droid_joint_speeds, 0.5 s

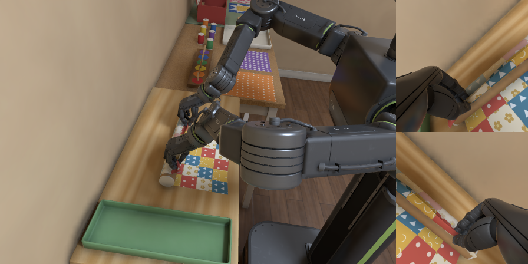R joints 103 32 -126 108 -132 55 -84, 546 -113 60, 0 0 -100, 100 0 0, 0, tips 12 34 104, 18 45 105, 3 46 105, -10 40 102, -23 41 92. L joints 99 28 -121 106 48 -60 98, 544 77 59, 1 0 -100, -100 -1 -1, 0, tips 12 -36 104, 17 -47 105, 3 -48 104, -10 -43 102, -23 -44 92. Torso joints 700. Base. Camera 444 664 661, 6 -77 -63, -99 -14 7

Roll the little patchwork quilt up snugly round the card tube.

[0.00, 0.02, 0.00, 0.07, -0.03, 0.04, 0.04, 0.81, 0.000, -0.017, 0.000, 0.001, 0.017, 0.000, 0.000, 0.013, 0.000, 0.000, 0.025, 0.000, 0.000, 0.026, 0.000, 0.00, 0.02, 0.00, 0.07, -0.03, -0.04, 0.04, 0.78, -0.001, 0.026, 0.003, 0.000, -0.018, 0.001, 0.000, -0.013, 0.001, 0.000, -0.022, 0.000, 0.000, -0.022, 0.000, 0.000, 0.000, 0.000, 0.000]
